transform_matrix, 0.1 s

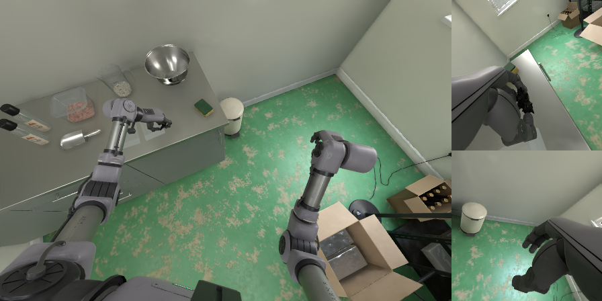R 540 -270 347, 0 0 -100, 100 0 0, 52, tips 15 13 124, 24 80 125, 5 80 126, -11 40 66, -27 38 59. L 527 414 233, -4 -2 -100, -66 76 1, 11, tips 15 -29 108, 23 -66 110, 5 -44 67, -12 -41 60, -27 -38 54. Base. Camera 214 14 962, 35 9 -93, 24 -97 0
right matrix: 0.002 1.000 -0.003 0.540 1.000 -0.002 -0.001 -0.270 -0.001 -0.003 -1.000 0.347; gripper: 0.052; thumb: 0.015 0.013 0.124; index: 0.024 0.080 0.125; middle: 0.005 0.080 0.126; ring: -0.011 0.040 0.066; little: -0.027 0.038 0.059
left matrix: -0.754 -0.655 -0.039 0.527 -0.655 0.755 -0.016 0.414 0.040 0.014 -0.999 0.233; gripper: 0.011; thumb: 0.015 -0.029 0.108; index: 0.023 -0.066 0.110; middle: 0.005 -0.044 0.067; ring: -0.012 -0.041 0.060; little: -0.027 -0.038 0.054
base: 0.000 0.000 0.000

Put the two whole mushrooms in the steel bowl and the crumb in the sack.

right matrix: 0.002 1.000 -0.002 0.540 1.000 -0.002 -0.002 -0.270 -0.002 -0.002 -1.000 0.348; thumb: 0.015 0.012 0.124
left matrix: -0.643 -0.765 -0.028 0.552 -0.765 0.643 -0.018 0.379 0.032 0.010 -0.999 0.268; gripper: 0.008; thumb: 0.016 -0.030 0.107; index: 0.023 -0.064 0.109; middle: 0.005 -0.044 0.068; ring: -0.012 -0.041 0.061; little: -0.027 -0.039 0.055
